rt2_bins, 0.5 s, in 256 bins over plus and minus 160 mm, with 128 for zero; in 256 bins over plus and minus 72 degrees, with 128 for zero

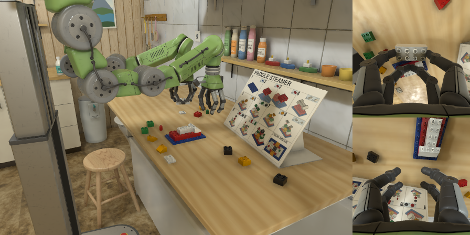R 562 -43 996, 0 0 -100, -24 97 0, 42, tips 19 -29 146, 18 29 147, -18 29 147, -18 -28 147. L 487 108 996, 0 0 -100, 97 -24 0, 57, tips 19 36 146, 18 -37 146, -18 -6 145, -18 3 145. Base. Camera 132 -989 1360, 26 89 -36, 96 -29 -2

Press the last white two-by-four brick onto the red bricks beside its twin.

0 128 128 123 128 128 128 169 128 128 128 128 128 128 128 128 128 128 128 128 128 128 123 128 128 128 170 128 128 128 128 128 128 128 128 128 128 128 128 128 128 128
